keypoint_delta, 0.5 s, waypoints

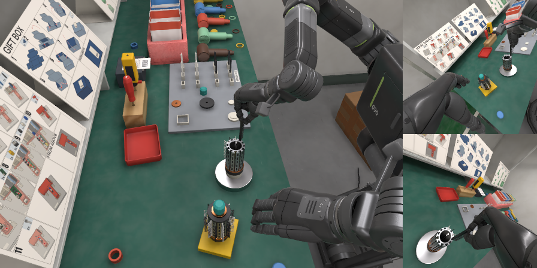R 96 608 605, -7 100 7, -73 -10 68, 0, tips 15 40 124, 16 53 125, 7 45 63, -10 42 56, -22 42 51. L 144 507 250, 8 98 16, 89 0 -45, 96, tips 15 12 123, 21 -106 124, 4 -106 125, -13 -107 122, -28 -104 102. Base. Camera 840, -3 74 67, 100 3 0

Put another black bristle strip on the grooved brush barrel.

R499519501500500500498500497t501512495i502488495m500500500r500499501l501499501 L500500500 B500500500
